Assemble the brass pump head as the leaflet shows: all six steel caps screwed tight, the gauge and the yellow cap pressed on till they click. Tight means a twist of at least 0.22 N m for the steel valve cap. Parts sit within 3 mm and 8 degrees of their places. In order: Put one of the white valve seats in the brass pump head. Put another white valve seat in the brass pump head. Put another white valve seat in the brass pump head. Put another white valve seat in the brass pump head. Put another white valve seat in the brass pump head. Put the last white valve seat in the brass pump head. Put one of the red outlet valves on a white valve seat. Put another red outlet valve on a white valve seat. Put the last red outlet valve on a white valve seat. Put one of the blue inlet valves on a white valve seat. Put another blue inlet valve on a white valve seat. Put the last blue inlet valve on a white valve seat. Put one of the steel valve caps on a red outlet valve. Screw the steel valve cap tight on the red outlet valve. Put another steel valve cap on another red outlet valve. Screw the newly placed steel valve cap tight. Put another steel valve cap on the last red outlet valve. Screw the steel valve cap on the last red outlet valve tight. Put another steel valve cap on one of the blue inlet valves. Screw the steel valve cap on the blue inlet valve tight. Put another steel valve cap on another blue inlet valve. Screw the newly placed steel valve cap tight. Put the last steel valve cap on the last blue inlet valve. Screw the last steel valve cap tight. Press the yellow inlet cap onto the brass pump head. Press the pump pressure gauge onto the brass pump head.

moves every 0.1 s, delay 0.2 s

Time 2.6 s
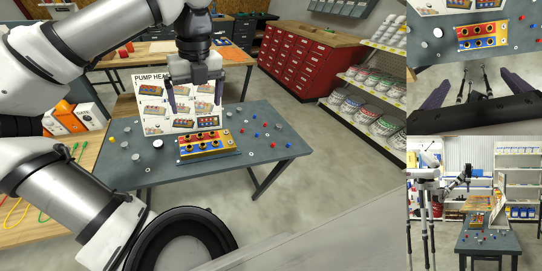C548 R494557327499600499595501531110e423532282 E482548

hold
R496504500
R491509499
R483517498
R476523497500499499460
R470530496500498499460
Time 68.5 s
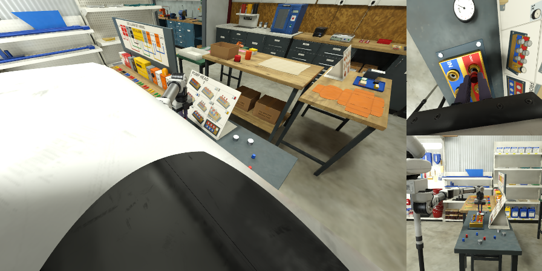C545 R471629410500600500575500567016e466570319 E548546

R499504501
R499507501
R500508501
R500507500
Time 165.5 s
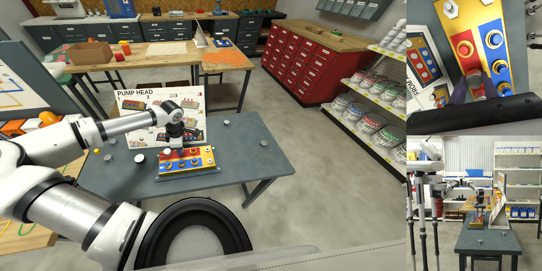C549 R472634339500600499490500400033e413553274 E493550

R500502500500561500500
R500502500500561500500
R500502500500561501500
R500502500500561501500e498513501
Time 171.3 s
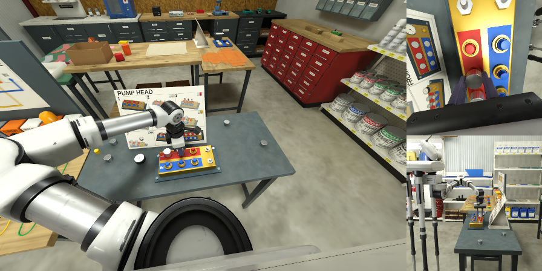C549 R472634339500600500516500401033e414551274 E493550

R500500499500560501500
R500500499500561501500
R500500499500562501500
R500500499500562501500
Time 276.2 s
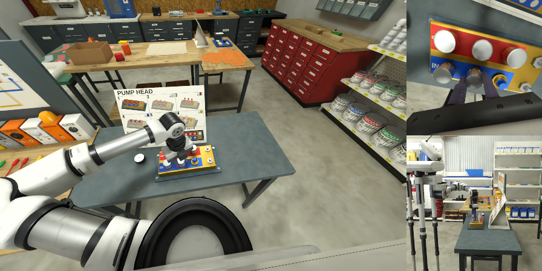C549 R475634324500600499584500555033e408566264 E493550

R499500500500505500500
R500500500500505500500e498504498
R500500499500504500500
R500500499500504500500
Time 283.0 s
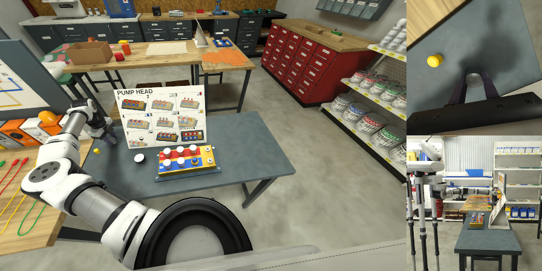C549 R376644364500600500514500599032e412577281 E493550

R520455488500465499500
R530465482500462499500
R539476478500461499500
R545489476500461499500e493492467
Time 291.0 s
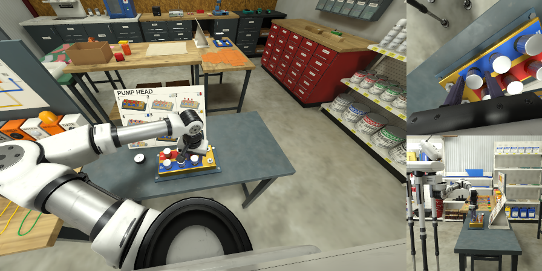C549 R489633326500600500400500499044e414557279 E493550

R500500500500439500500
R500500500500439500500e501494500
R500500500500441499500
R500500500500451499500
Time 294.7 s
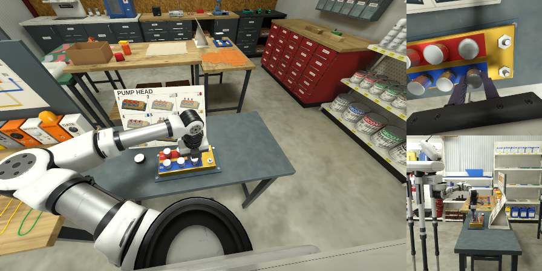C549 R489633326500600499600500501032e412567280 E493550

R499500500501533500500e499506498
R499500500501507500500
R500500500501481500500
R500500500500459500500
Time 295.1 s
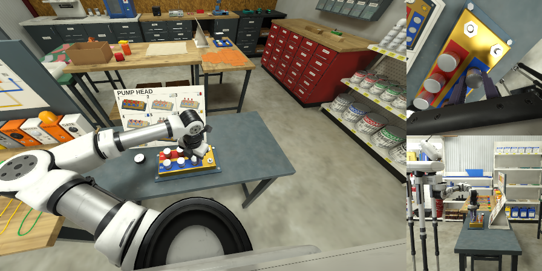C549 R489633326500600500583500444045e412568280 E493550

R500500500500446499500
R500500500500440499500
R500500500500439500500
R500500500500439500500e501497501
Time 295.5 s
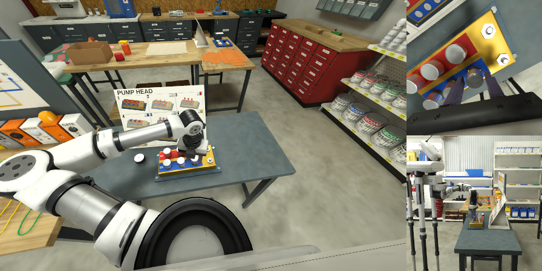C549 R489633326500600500600500503044e412566279 E493550

R500500500500439500500
R500500500500439499500
R500500500500439499500
R500500500500439499500
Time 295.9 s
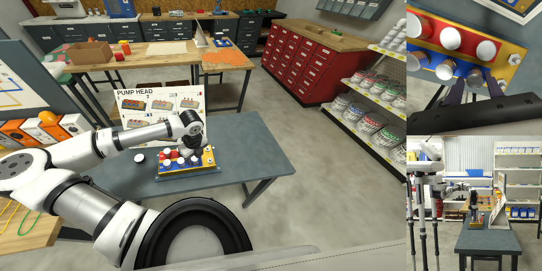C549 R489633326500600500560500580044e413565279 E493550

R500500500500439500500
R500500500500439500500e501496501
R501500500500439500500
R500500500500439499500
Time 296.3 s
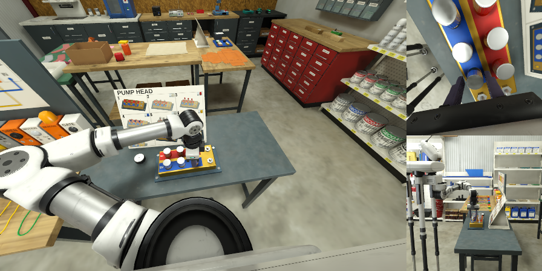C549 R489633326500600500475500597044e413562279 E493550

R500500500500439499500
R500500500500439500500
R500500500500439500500
R500500500500439500500e501495500
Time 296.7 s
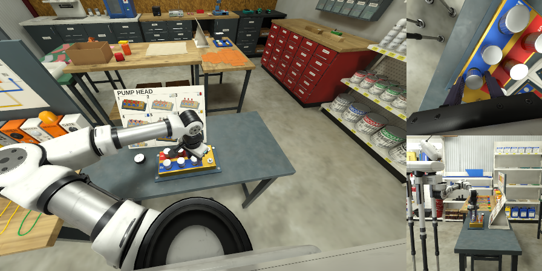C549 R489634326500600500409500541044e413559280 E493550

R500500500500439500500
R500500501500439500500
R500500500500439499500
R500500500500439499500
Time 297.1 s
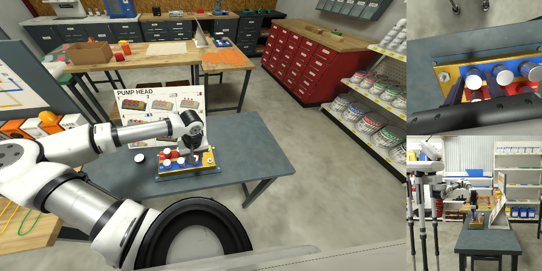C549 R489634326500600500411500454044e414556280 E493550

R500500500500441500500
R501500500500451500500e502494501
R500500500500465500478
R500500500500481500500
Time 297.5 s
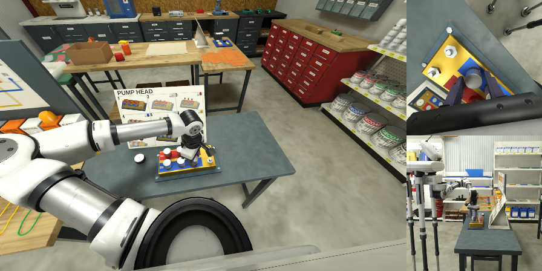C549 R489634326500600500477500403044e415553280 E493550

R500500500500493500500
R500500500
hold
R500500499500500500500
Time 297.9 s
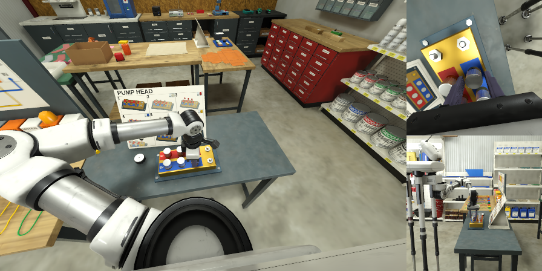C549 R489633326500600500502500400033e415552279 E493550

hold
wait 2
R500500499500512500500
R500500499500527500500
R500500499500543500500
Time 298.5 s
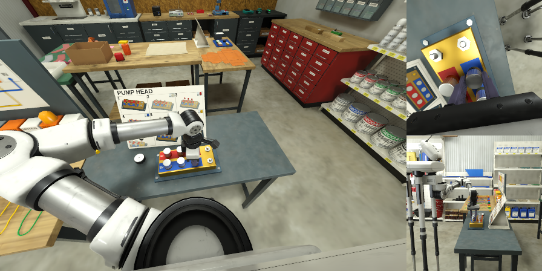C549 R489633326500600500496500400033e415552279 E493550

R500500499500555501500
R500500499500561501500
R500500499500562501500e497510500
R500500499500562500500
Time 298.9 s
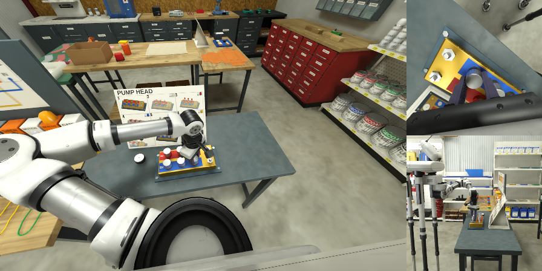C549 R489633326500600500430500428033e414555280 E493550

R499500499500562501500
R499500499500562501500
R499500499500562501500
R499500499500562501500
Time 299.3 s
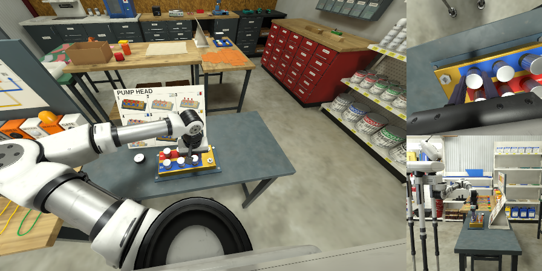C549 R489633327500600500400500510033e413559279 E493550

R499500499500562501500
R499500499501562501500e499509500
R499500499501562501500
R499500499501562501500
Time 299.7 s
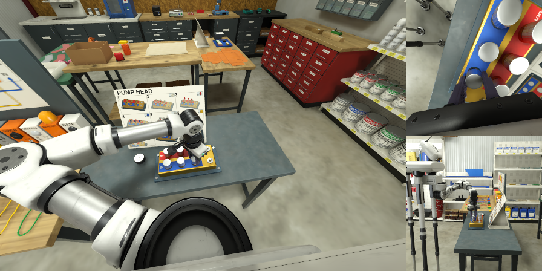C549 R489633326501600500445501584033e413562279 E493550

R499500499501562501500
R499500499501562501500
R499500499501562501500
R499500499501562501500
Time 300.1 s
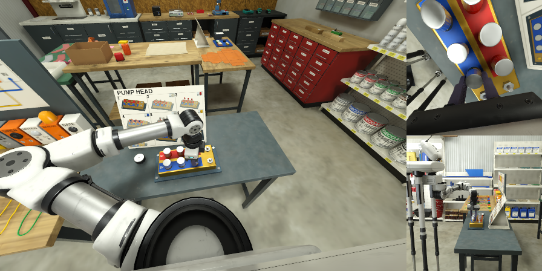C549 R489634326501600499531501595033e413564280 E493550

R499500499501562501500
R499500500501562500500e498507498
R499500500501562500500
R499500500501562500500
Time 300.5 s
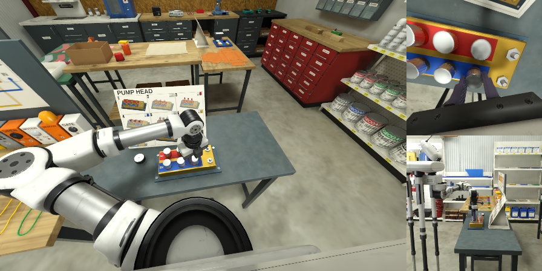C549 R489634326500600499594500535033e412566280 E493550

R499500500501560500512
R499500500501549500500
R499500500501534500500
R499500500501507500500
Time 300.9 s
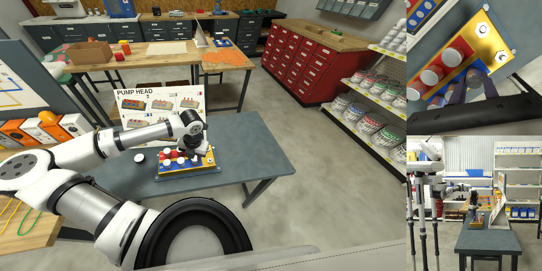C549 R489633326500600499589500455033e412567280 E493550

R500500500501481500500
R500500500500460499500
R500500500500446499500e501499500
R500500500500440500500
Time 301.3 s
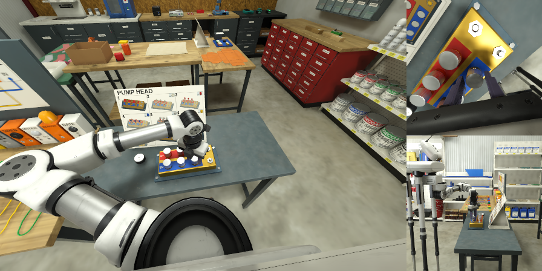C549 R489634326500600500596500471045e412567279 E493550

R500500500500439500500
R500500500500439499500
R500500500500439499500e500498499
R500500500500439500500
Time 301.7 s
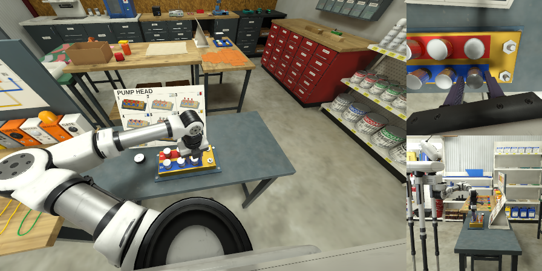C549 R489634326500600500583500556045e412565279 E493550

R500500500500439500500
R500500500500439499500
R500500500500439499500
R500500500500439500500e501496501
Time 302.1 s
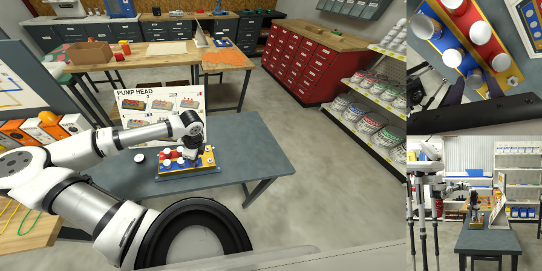C549 R489634326500600500508500600045e413563279 E493550

R501500500500439500500
R500500500500439499500
R500499500500439499500
R500499500500439500500
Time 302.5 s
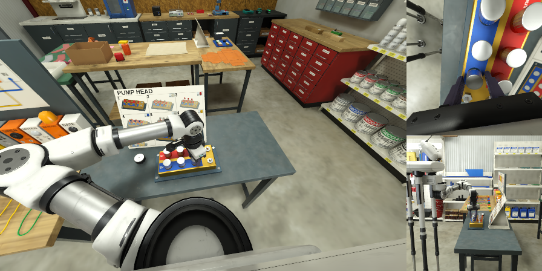C549 R489634326500600500427500568045e413561279 E493550

R500500500500439500500e502494501
R500501500500439500500
R500500500500441500500
R500500500500451500500
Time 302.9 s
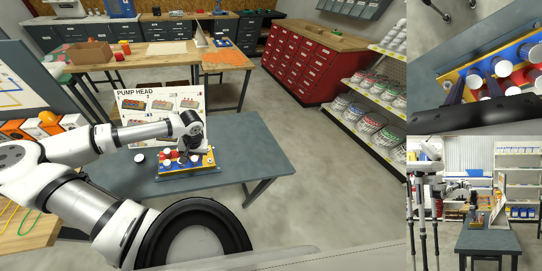C549 R489634326500600500401500485045e414558280 E493550

R500500500500465500478
R500500500500481500500
R500500500500493500500
hold
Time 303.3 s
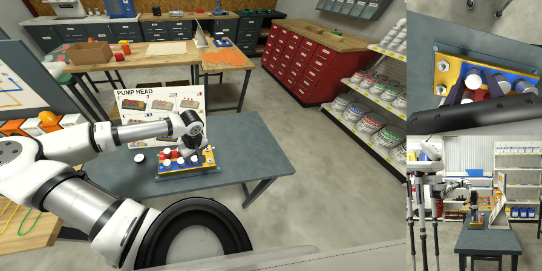C549 R489634326500600500423499437045e414556280 E493550

hold
R499500499500500500500
hold
hold
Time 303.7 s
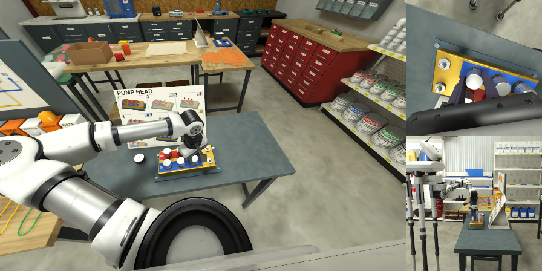C549 R489634326500600500424500435033e414556280 E493550

hold
R499500499500511500500e499504499
R499500499500524500500
R499500499500538500500
R499500499500549500500
R499500499500554500500
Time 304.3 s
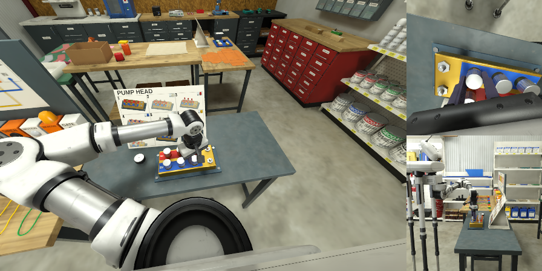C549 R489634326500600500411500454033e414557280 E493550

R499500499500555500500
R499500499500555500500
R499500499500555501500e498509500
R499500499500555501500
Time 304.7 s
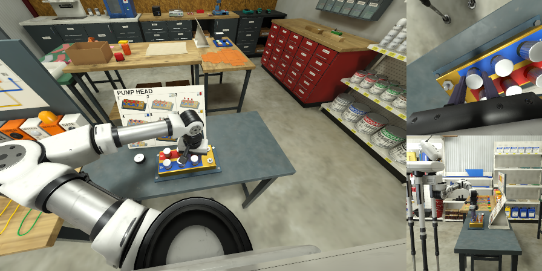C549 R489634326500600500404500529033e413560280 E493550

R499500499500555501500
R499500499500555501500
R499500499501555501500
R499500499501555501500
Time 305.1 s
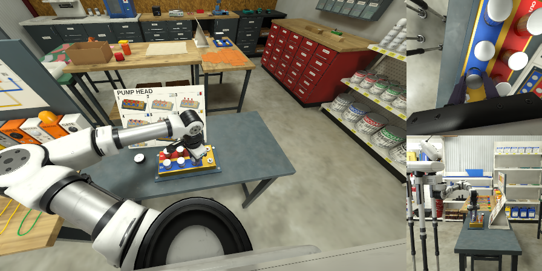C549 R489634326500600500454501589033e413563280 E493550

R499500499500555501500
R499500499500555501500
R499500499500554501500
R499500499500544501500
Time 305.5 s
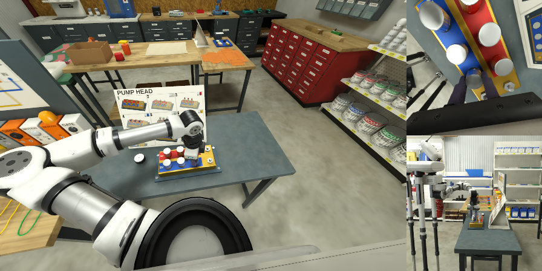C549 R489634326500600500531500595033e413564280 E493550

R499500499500533500500
R499500499500522500500e499505499
R499500499500515500500
R499500499500512500500
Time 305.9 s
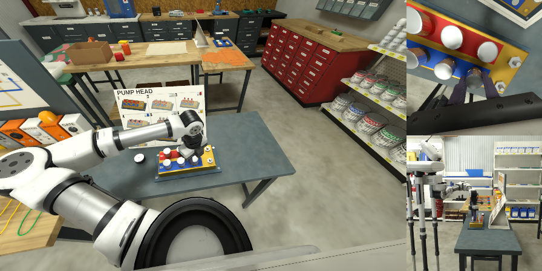C549 R489634326500600500578500563033e412566280 E493550

R499500499500512500500
R499500499500511500500
R499500499500511500500
R499500499500511500500
